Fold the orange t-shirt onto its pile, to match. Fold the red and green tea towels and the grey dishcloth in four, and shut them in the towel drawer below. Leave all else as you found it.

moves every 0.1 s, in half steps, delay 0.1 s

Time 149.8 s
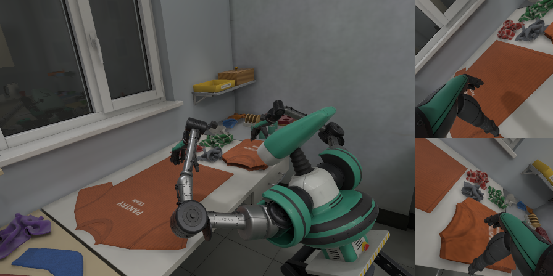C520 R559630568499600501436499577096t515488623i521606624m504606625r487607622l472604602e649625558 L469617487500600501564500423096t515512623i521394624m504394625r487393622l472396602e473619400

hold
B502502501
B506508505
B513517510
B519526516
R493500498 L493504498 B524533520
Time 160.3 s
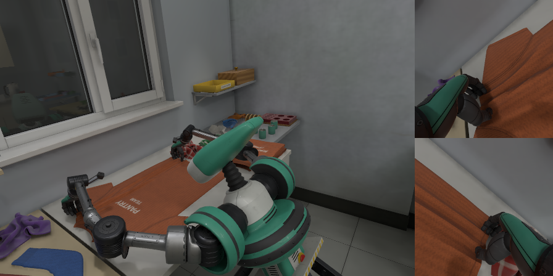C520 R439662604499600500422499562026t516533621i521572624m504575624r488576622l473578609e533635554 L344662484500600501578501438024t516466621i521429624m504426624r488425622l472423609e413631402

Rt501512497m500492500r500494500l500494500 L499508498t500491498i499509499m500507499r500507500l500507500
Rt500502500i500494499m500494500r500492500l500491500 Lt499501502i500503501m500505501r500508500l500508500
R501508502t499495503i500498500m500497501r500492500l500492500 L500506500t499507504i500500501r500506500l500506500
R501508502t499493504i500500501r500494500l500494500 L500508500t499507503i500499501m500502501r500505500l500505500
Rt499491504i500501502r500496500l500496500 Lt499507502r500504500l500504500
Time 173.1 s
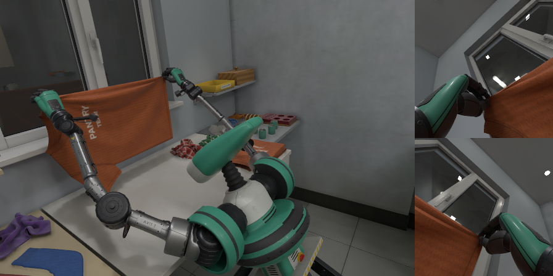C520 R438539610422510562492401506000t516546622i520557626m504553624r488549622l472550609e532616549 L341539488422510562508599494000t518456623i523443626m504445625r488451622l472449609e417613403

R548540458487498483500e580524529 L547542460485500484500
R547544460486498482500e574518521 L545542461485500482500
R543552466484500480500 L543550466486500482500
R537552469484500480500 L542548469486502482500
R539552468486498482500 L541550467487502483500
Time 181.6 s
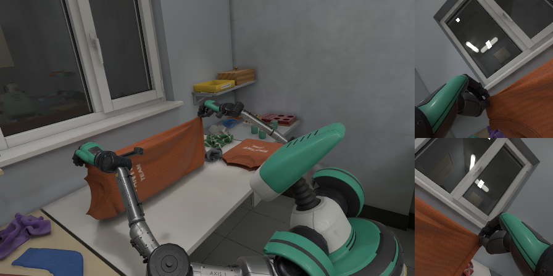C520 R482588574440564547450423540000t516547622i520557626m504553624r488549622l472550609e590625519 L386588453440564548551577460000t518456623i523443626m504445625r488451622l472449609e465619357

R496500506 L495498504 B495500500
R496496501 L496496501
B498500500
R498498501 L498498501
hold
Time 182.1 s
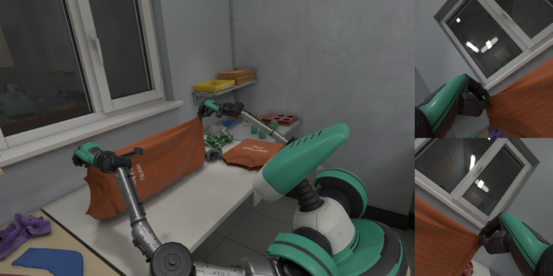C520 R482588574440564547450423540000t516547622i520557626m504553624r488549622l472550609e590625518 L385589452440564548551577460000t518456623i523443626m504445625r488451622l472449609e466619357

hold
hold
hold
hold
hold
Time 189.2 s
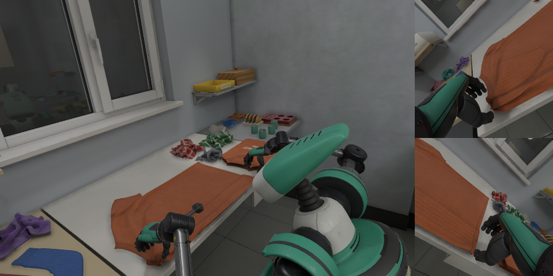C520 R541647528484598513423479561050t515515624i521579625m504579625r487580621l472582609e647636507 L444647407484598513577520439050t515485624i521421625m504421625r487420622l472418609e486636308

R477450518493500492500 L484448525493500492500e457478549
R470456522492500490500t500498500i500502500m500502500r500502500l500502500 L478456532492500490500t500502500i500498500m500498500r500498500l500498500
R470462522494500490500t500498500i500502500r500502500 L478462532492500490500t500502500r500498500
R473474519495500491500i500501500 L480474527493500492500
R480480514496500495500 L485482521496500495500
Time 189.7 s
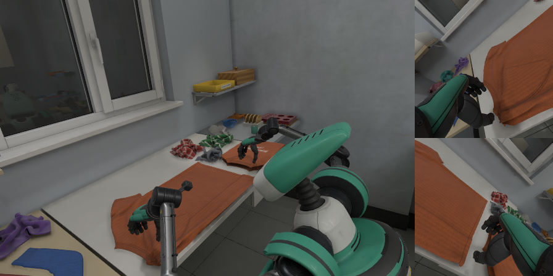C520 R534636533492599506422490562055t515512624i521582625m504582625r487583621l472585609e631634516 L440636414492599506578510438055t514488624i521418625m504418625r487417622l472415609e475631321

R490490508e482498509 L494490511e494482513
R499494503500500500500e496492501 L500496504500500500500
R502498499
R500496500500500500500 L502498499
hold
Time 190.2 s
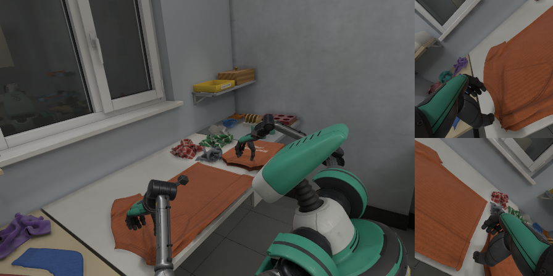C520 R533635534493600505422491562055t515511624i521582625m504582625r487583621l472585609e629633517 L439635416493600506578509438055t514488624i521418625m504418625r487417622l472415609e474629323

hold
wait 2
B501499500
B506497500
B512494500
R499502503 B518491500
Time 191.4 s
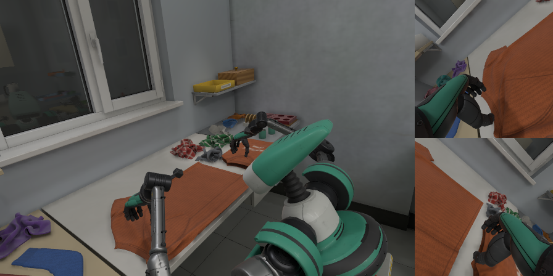C520 R526635550493600505422491562055t515511624i521582625m504582625r487583621l472585609e621633534 L432635431493600506578509438055t514488624i521418625m504418625r487417622l472415609e466629340

B536482501
B534482500
B531484500
B528486500
B524488500
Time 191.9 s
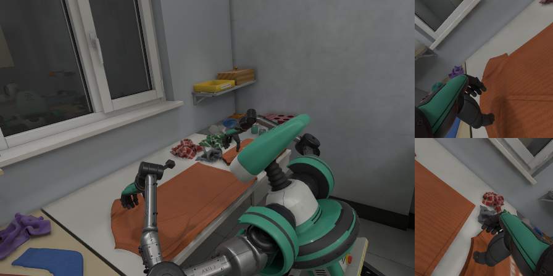C520 R518635568493600505422491562055t515511624i521582625m504582625r487583621l472585609e613633551 L424635449493600505578509438055t514488624i521418625m504418625r487417622l472415609e459629357

B518490500
B512494500
hold
hold
hold
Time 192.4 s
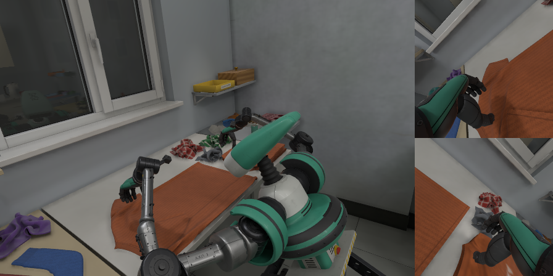C520 R514635574493600505422491562055t515511624i521582625m504582625r487583621l472585609e610633557 L420635456493600505578509438055t514488624i521418625m504418625r487417622l472415609e456629363

hold
hold
hold
hold
R491498499 L493498509
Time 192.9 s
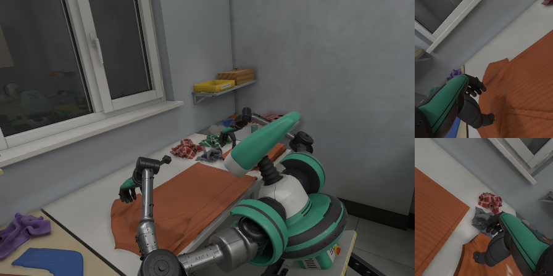C520 R514635574493600505422491562055t515511624i521582625m504582625r487583621l472585609e610633557 L421635456493600506578509438055t514488624i521418625m504418625r487417622l472415609e456629363

R479500502t500501500r500499500l500499500 L481500522t501499500i500501500r500501500l500501500
R465504505499500498500i500499500m500499500 L467502536499500498500m500501500
R455504505t500502500i500498500m500498500r500498500l500498500 L458502546497500499500t500498500i500502500m500502500r500502500l500502500
R445504506499500498500t500505500m500499500 L449504556497500499500t500495500i500502500m500501500
R441508508497500499500t500502500i500498500m500498500r500498500l500498500 L443506563497500499500t500498500m500502500r500502500l500502500
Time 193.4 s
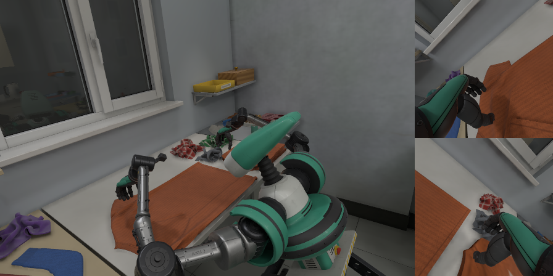C520 R507635575494600505422492562053t515513624i521581625m504581625r487582621l472583609e601633559 L413635464494600504578507438053t515487624i521420625m504419625r487419622l472417609e451627373

R437512509497500497500t500504500i500498500m500499500r500498500 L439508564t500497500i500502500e479488568
R438512511t500508499i500495500m500497500r500497500l500498500 L441510563499500498500t500493499i500505500m500503500r500502500l500502500e484482570
R440512510499500498500t500501500i500499500m500500501r500498500 L443510563499500498500t500499500i500501500m501500500
R442512512t500505500i500497500m500498500r500498500l500498500 L442508561t500495500i500503500m500502500r500502500l500502500
R443518513499500498500t500497500i500501500 L442516561498498501500t500502500i500499500l500501500
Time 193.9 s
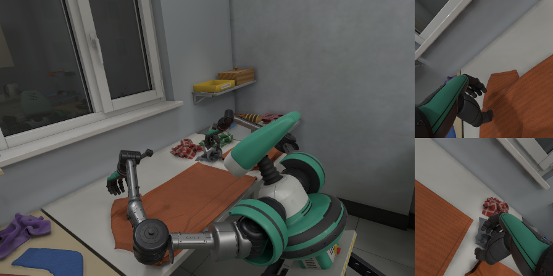C520 R491638577497600502421496562044t515519624i521577625m504579626r487578621l472580609e586632560 L398637480497600503578504438044t515482624i521423625m504421625r487421622l472420609e447623392

R443520513499500498500t500498500i500499500 L441518559497498499500l500501500
R446526515499500498500m500499500 L443526558i500499500
R447530514499500498500 L446532555500500500500r500501500
R452532514499500498500 L450536549498500501500i500501500
R459532511 L456536543498500501500
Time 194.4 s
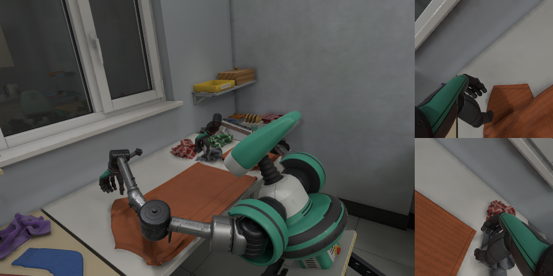C520 R476645581499600501421499562044t515517624i521576625m504577625r487578621l472579609e572633559 L384644495500600501578501438045t515483624i521423625m504423625r487422622l472421609e448624415

R470526512500502500500 L467528532500500500500
R481516507e489498498 L478520521
R491506504500500500500 L488508509
R497500499 L495502504
hold
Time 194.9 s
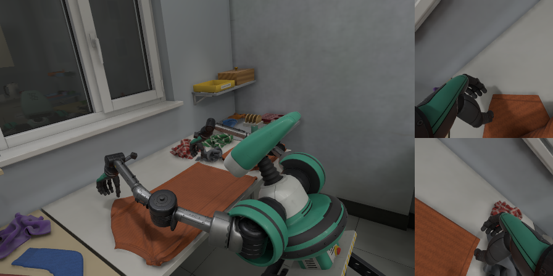C520 R470650583500600500422500562044t515517624i521576625m504577625r487578621l472579609e569633559 L377650501500600500578500438045t515483624i521424625m504423625r487423622l472421609e450625425

L502498499
hold
hold
R500500500
hold
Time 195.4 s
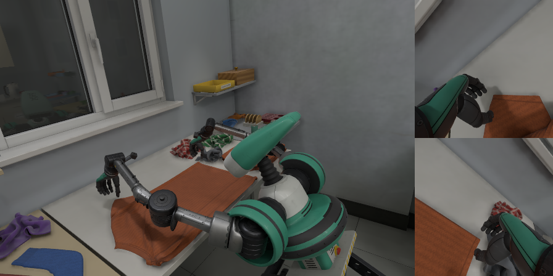C520 R470650583500600500422500562044t515517624i521576625m504577625r487578621l472579609e569633559 L377650501500600500578500438045t515483624i521424625m504423625r487423622l472421609e450625425

L500498500
L501498502
L501498502
hold
hold
R505512496 L507512502
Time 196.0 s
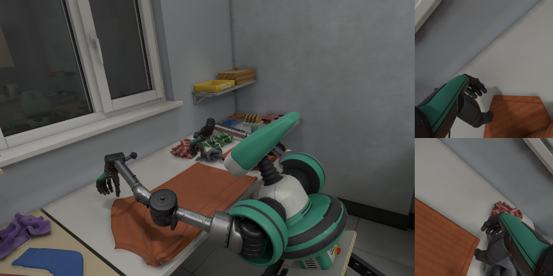C520 R470650583500600500422500562044t515517624i521576625m504577625r487578621l472579609e569633559 L377650502500600500578500438045t515483624i521424625m504423625r487423622l472421609e450625426

R508526493 L515526505e491508476
R510534494 L515536505
R507532495 L510532503
R505536496 L506536500
R501534497 L503534501
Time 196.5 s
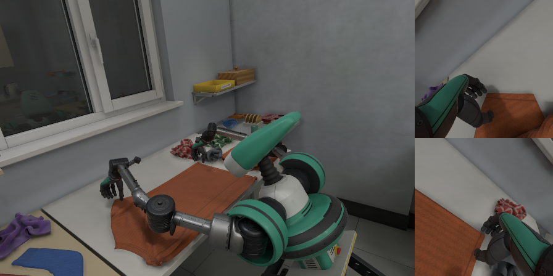C520 R472658582500600500422500562044t515517624i521576625m504577625r487578621l472579609e572637560 L380658503500600500578500438045t515483624i521424625m504423625r487423622l472421609e448628421

R500522500 L502522499
hold
R502498499
hold
hold
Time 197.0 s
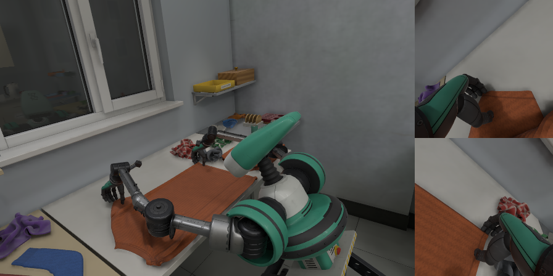C520 R472661582500600500422500562044t515517624i521576625m504577625r487578621l472579609e573638560 L380661502500600500578500438045t515483624i521424625m504423625r487423622l472421609e448630420

L500500500
R500502500 L500502500
R502504499 L500504500
R502506499 L500506500
R500506500 L500506500
R500506500 L502504499
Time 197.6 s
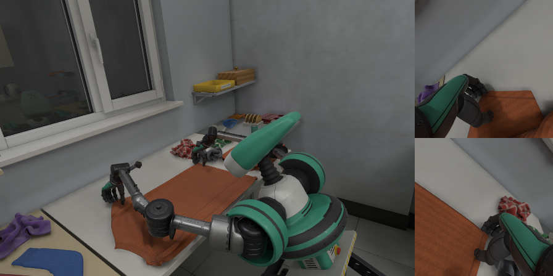C520 R472662582500600500422500562044t515517624i521576625m504577625r487578621l472579609e573639560 L380662503500600500578500438045t515483624i521424625m504423625r487423622l472421609e448630420

R499508498 L502506499
L500508500
R500508500t500502500i500497500m500497500r500497500l500497500 Lt500498500i500503500m500503500r500503500l500503500
R502508499t501505500m500499500r500494500l500494500 Lt500495500m500501500r500506500l500506500
R503508497t501515498i500492499m500496499r500494500l500494500 Lt501485498i500508499m500504499
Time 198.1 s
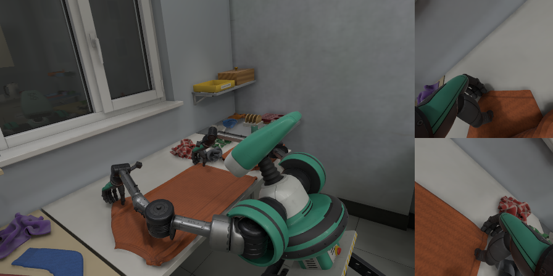C520 R472662581500600500422500562041t515519624i521574625m504575625r487575621l472577609e573639560 L380662502500600500578500438041t515482624i521426625m504425625r487425622l472424609e448631419

R503508497t502525494i500487497m500494498r500495500l500496500 L500508500t502474494i499513497m500506498r500504499l500504500
R504508499t503528492i500485497m500491498r500496500l500497500 Lt503472492i499514497m500509499r500503500l500503500
R504506499t503521493i500488497m500492499r500496500l500496500 Lt502479493i499512497m500508499r500505500l500505500
R506504498t501512496i499491498m500493499r500495500l500494500 L499504498t501488496i500509498m500507500r500506500l500506500
R507504495t500508498i499492499m500494500r500494500l500493500 L501504497t501491497i500509498m500506500r500506500l500506500
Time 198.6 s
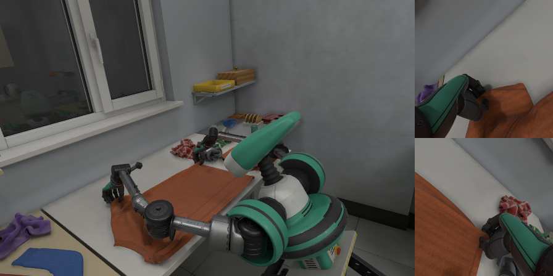C520 R473663581500600500422499562003t517545618i521561623m504565623r487567621l472569609e575639560 L380663503500600501578501438004t517456619i520438623m504435623r487433622l472431609e447631419

R505506496i499491498m500495499r500495500 Lt501491497r500505500l500505500
R505506496t501509497i500490498m500495500r500495500l500495500 L501506497t501489496i500511498m501505500r500505500l500505500
R505508496t501511496i500489497m500495500r500496500l500496500 Lt501488495i500512497m501505499
R507508495t501512495i500488496m500495499r500496500l501496500 L501508497t501487495i500513496m500505499r500503500l500503500
R507510495t501513495i500487496m500495499r500496500l501497500 Lt501486494i499514496m500506499r500503500l500503500
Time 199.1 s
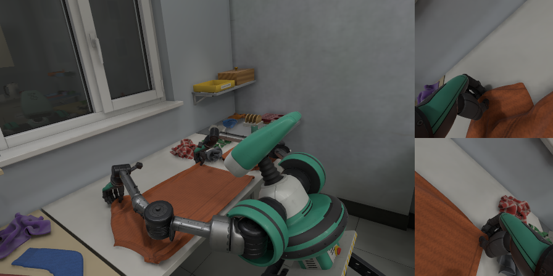C520 R474662580499600501422499562000t517546619i521561624m504560624r487560622l472561609e576639560 L381663502499600501578501438002t517456620i521439624m504439624r487440622l472438609e447631418

R505510496t501513494i500486495m501495498l500497500 Lt501485494
R505508496r500498500 L501510497497500499500t501485493i499515495m500506498r500503500l501502500
R505510496t501514493i499484495m501495498r500498500l500498500 L501510497t501484493i500516495m500506498l501502500
R505510496 Lt501483492r500502500l500502500
hold
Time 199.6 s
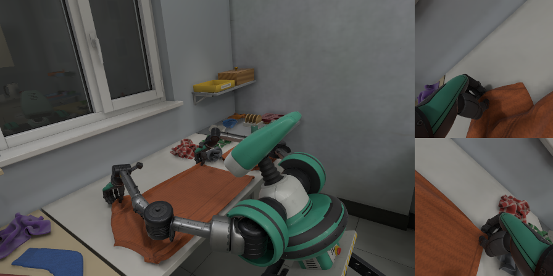C520 R475662579499600501422498562000t518546620i522560625m505558624r487556622l472558609e577640560 L381662502499600501579501438001t517456621i521439625m504440624r487443622l473442609e447631417

R504510499t501515493m500494498r500499500l500499500 L502510499i499517494m501507498r500502500l500502500
R502510499i499484494 L502508499t501482492
Rr500499500l500499500
Rt501516492m500494498r500499500l500499500 Li498517494m500507497r500501500l500501500
Ri498483494 Lt501481491i498518494m500508497r500501500
Ll500501500
Li499518493r500501500
Rt501517492r500499500l500499500 Lt501480491i499519493m500508497r500502500l500501500
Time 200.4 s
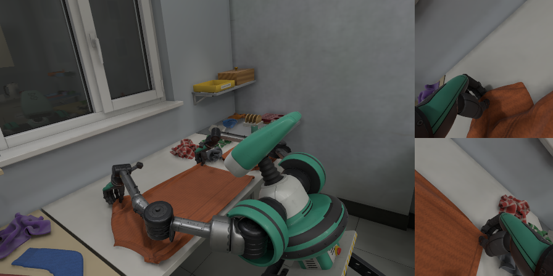C520 R476662578499600501421499562000t517546620i521560625m504557624r487554622l472556609e578640560 L381662502499600501578501438001t518456621i521439626m504442625r487446622l472444609e447631417

R503506501 L499498498
R503502501m500494498 L501486497l500501500
R503494501i499482494 L503466497500500500500t501479490m501509497l500501500
R504486499500500500500r500499500l500499500 L507448495501500502500i498520492m501509496l500501500
R505478496503500501500t501518491i500482493m501494497 L512438491501500504500r500501500l500501500
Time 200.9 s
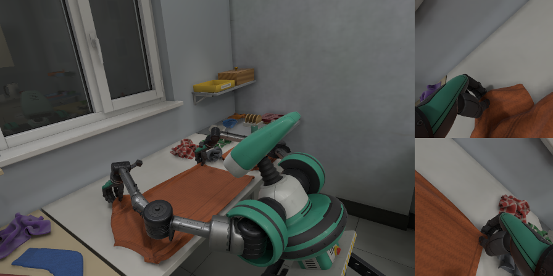C520 R476661578500600500421499562000t517546621i520559626m504556624r487553622l472555609e577639560 L382657501499600500578501438000t518456622i521440626m504442626r487448622l472446609e447629417

R507474495503500503500t502519491i500482493m501494497r500499500l500499500 L517434487
R509474495r500499500l500499500 L521434483503500503500t501478489
R510476492501500502500i499482493 L526434479503500503500
R511478489503500503500 L530438473504500505500e499474458
R513478491 L535442469504500505500
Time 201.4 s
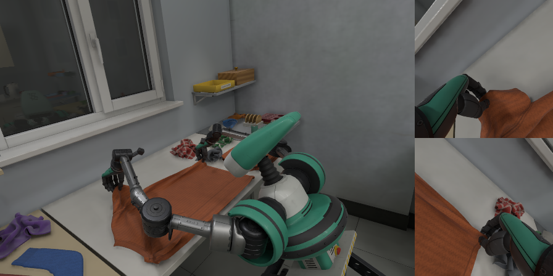C520 R478655577497600503422496562000t518546621i521559626m504556624r487552622l472554609e579638561 L387640497495600503578506438000t517456622i520440626m504442626r487448622l472446609e447623410

R515478490503500503500t501519490 L541448467504500505500
R517480487501500504500 L543452466504500505500
R517482487501500504500 L546456463504500505500
R518484486 L549460460504500505500
R518486485503500503500 L551466459
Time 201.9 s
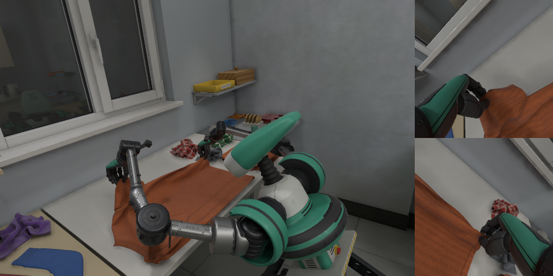C520 R482650574494600505422493562000t518546621i521559626m504556624r487552622l472554609e583637561 L399628487490599507578513439000t517456622i520439626m504442626r487448622l472446609e447620396

R518488485 L553472458502502499500
R520490486503500503500 L554476458
R520492486 L556480455e510496453
R520494486501500502500 L557486454e511494455
R520498484501500504500 L557494454
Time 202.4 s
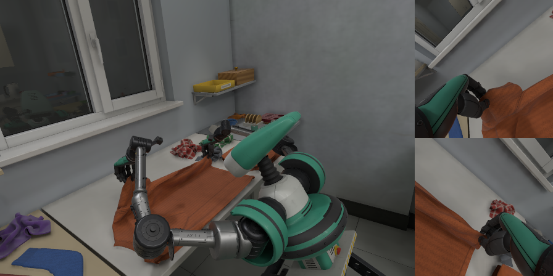C520 R487647570492599507422489562000t518546621i521559626m504556624r487552622l472554609e588637561 L413622476489599508577514438000t517456622i520439626m504442626r487448622l472446609e449620384

R521500483 L556500455497500497500
R521502483503500503500 L557506454495500493500
R520502484 L556510457495500491500
R520504484503500503500 L554514458495500491500
R520506486e531496497 L553520458493500492500
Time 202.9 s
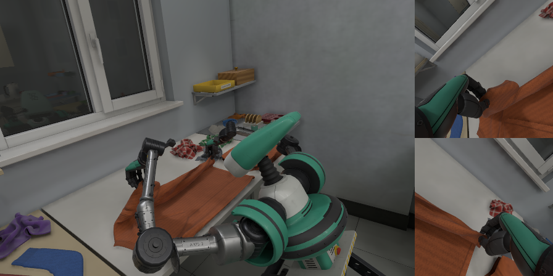C520 R492648566488599510423485561000t518546621i521559626m504556624r487552622l472554609e595637560 L427624465493600505578509438000t517456622i520439626m504442626r487448622l472446609e452622374

R520508486501500504500 L553528458492500490500
R518510485501500504500 L549534460493500488500
R516516485 L545540461491500488500
R515518488503500501500 L541548467492500490500
R515518490503500503500 L540552470492500490500
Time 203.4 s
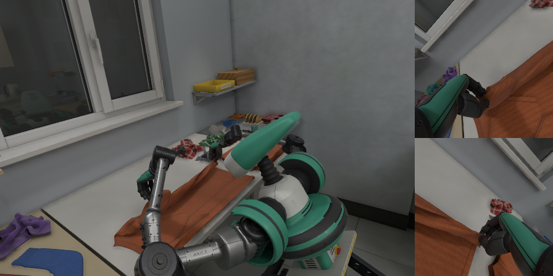C520 R496651563486598512423482561000t518546621i521560626m504556624r487552622l472554609e601638559 L440634455501600499579498438000t517456622i520440626m504442626r487448622l472446609e455626365

R513520491501500504500 L534556472495500491500
R512522491501500504500 L531560475495502491500
R510524492503500503500 L524564480
R509524495503500503500 L518564486497500497500
R507522495501500504500 L513560489497500497500
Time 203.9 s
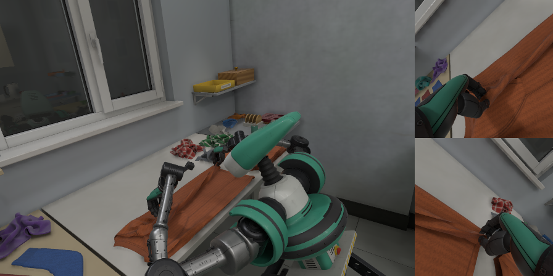C520 R499657561483597514424478561000t518546621i521560626m504556624r487552622l472554609e607639558 L447649449506600495578492438000t517456622i520440626m504442625r487449622l472446609e460632357

R505520496501500504500 L510556492
R501516497 L507544495
R502512499 L503530497
R502508499500500500500 L500516500
Rm500493497 L500506500
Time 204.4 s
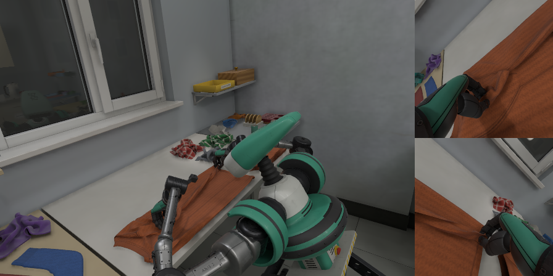C520 R500660560481597515424476560000t518546621i521560626m504556624r487552622l472554609e609640557 L448659448507600494578490438000t517456622i520440626m504442625r487449622l472446609e462635353

hold
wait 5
R498498501t500515493i499485494m501496498r500502500l500502500 L500498500t501483492i500516494m500506497r500498500l500498500
R498496501t499498500i499497498m500505500r500508500l499509501 L500494500t499499499i500504498m500497499r500489500l499490501
R500496500t498481503i500509499m500512500r500519501l500518500 Lt498517502i501492499m500489500r500484500l498484501
Rt497476503i500512499m500512500r500515500l500515500 Lt498522502i500488499m500488499r500481500l499484500
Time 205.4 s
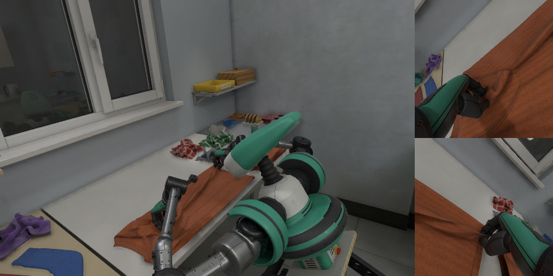C520 R499660560481597515424476560003t517542622i521560625m504561625r487560622l471563610e609640557 L448659448507600494578490438006t517460622i521439625m504438625r487439622l471437610e462635353

Rt498475502i500514500m500513500 Lt498523502i500487500m500488500r500489500l501489499
Rt499487501i500507501m500507501r500506499l501506499 Lt499511501i500493500m500494500r500494500l502493499
Rt500496500i500502500r500504500 Lt500503500i500499500
Lr500498500
R505498496t500501500r500501500 L502496499t500499500
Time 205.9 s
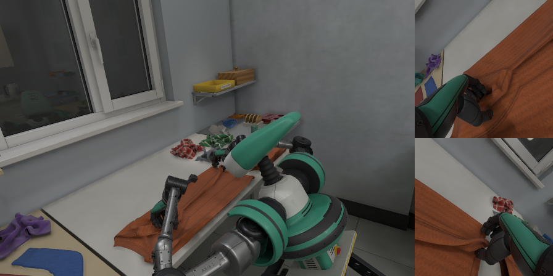C520 R499660560481597515424476560037t515520624i521573625m504573625r487572622l473575609e609640557 L448659448507600494578490438037t515479624i521428625m504427625r487427622l473425609e462635353

R512498491i500501500m500501500r500502500l500502500 L502492499t500501500i500499500m500499500l500499500
R520498484499500498500 L503486497t500501500
R526496479499500496500t500498500i500502500m500502500r500502500l500502500 L503482497t500502500i500498500m500498500r500498500l500498500
R532492477498500494500 L502474499501500502500
R533490474495500493500t500497500i500502500m500502500r500502500l500502500 L501466504503500501500t500502500i500498500m500498500r500498500l500498500e495488508
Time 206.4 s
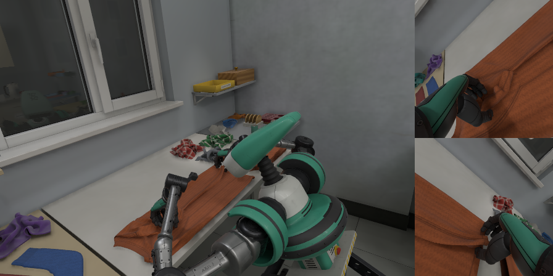C520 R505659556483598514424478561040t515519624i521574625m504574626r487575622l473577609e613639556 L449655447507600494578491438040t515481624i521426625m504426625r487425622l473423609e462634354

R532488477493500494500 L498458507503500503500e492484512
R530484478493500492500m500502500r500502500e511492496 L495452510504500505500i500498500m500498500r500498500l500498500e491480514
R525482486494500490500i500501500 L494456511t500501500m500499500
R517480494494500490500 L492462514503498503500
R511470500493500492500 L492466514503500503500
